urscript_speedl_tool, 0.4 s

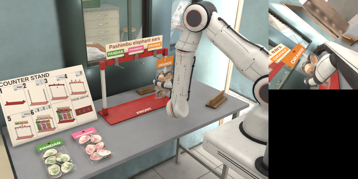R 163 542 1278, -54 0 84, 84 -3 54, 108, tips 21 1 176, 34 130 178, 9 130 178, -14 61 79, -31 59 72. Base. Camera 722, 0 43 90, 100 1 0

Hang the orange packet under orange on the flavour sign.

speedl(in_tool([0.001, -0.002, 0.031, -0.02, -0.06, 0.04]), a=5)
rq_move(81)
set_thumb([0.000, 0.000, 0.000])
set_index([0.000, 0.000, 0.000])
set_middle([0.000, 0.000, 0.000])
set_ring([0.000, 0.000, 0.000])
set_little([0.000, 0.000, 0.000])
set_base([0.000, 0.000, 0.000])
